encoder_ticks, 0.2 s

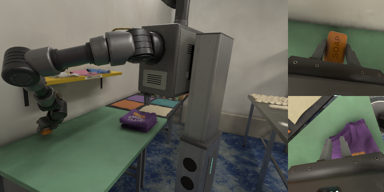R joints 94 36 -121 123 -64 -12 90, 411 -252 120, 0 0 -100, -99 11 0, 22. L joints 72 54 -119 98 -5 -46 -64, 594 405 50, 71 11 -70, 15 -99 0, 50. Torso joints 776. Base. Camera -348 716 467, 62 -75 -23, -76 -64 6
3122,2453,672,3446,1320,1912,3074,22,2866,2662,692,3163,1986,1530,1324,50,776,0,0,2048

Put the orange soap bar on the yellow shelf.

3122,2453,672,3446,1321,1911,3074,22,2894,2737,668,3212,2004,1548,1293,44,777,0,0,2048
